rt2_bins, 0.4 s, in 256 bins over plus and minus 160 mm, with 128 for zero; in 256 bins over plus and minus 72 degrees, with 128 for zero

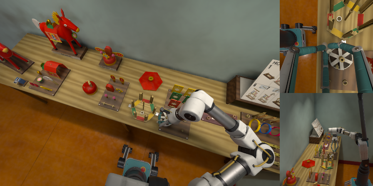R 431 -78 152, -3 32 -95, 83 -52 -20, 9, tips 0 -8 198, 12 4 199, -11 4 199. Base. Camera 247 5 935, 40 10 -91, 23 -97 -1

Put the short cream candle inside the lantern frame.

0 145 166 142 110 113 146 255 128 128 128 127 129 127 128 128 128 128 128 128
